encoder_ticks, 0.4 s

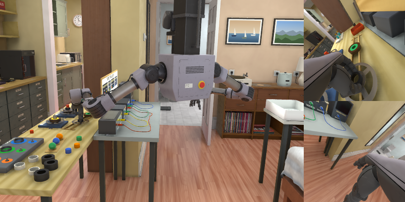R joints -20 62 132 33 -63 41, 415 -396 52, 0 0 -100, 100 0 0, 96, tips 15 -12 123, 26 105 124, 5 106 125, -16 106 122, -40 102 103. L joints 4 57 97 65 -61 -12, 496 521 30, 1 0 -100, -96 29 -1, 31, tips 15 -24 124, 23 -71 125, 5 -70 125, -11 -40 63, -27 -37 57. Torso joints 387. Base. Camera -1268 873 555, 87 -45 -22, -45 -89 2
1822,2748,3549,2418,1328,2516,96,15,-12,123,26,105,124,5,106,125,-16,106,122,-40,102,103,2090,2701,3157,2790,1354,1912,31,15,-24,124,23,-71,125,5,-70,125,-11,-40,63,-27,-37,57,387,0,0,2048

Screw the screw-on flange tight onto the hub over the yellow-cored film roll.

1823,2746,3549,2418,1326,2514,96,15,-12,123,26,105,124,5,106,125,-16,106,122,-40,102,103,2088,2724,3169,2787,1357,1958,16,16,-38,121,22,-62,123,5,-63,123,-11,-40,59,-27,-38,54,387,0,0,2048
